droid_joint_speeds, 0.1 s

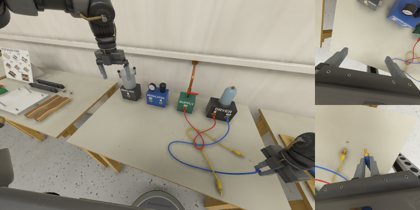R joints 120 78 -128 140 -74 2 49, 305 -408 927, -2 13 -99, -98 -17 -1, 14. L joints 134 20 -131 81 -74 44 142, 575 262 1170, 0 0 -100, 0 -100 0, 110. Torso joints 731. Base. Camera 131 9 1431, 71 8 -70, 11 -99 0

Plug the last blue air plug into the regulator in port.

[-0.32, -0.98, 0.25, -0.11, 0.36, 0.03, 0.39, 1.00, 0.01, 0.01, 0.01, 0.02, 0.00, -0.01, 0.01, 0.00, 0.000, 0.000, 0.000, 0.00]
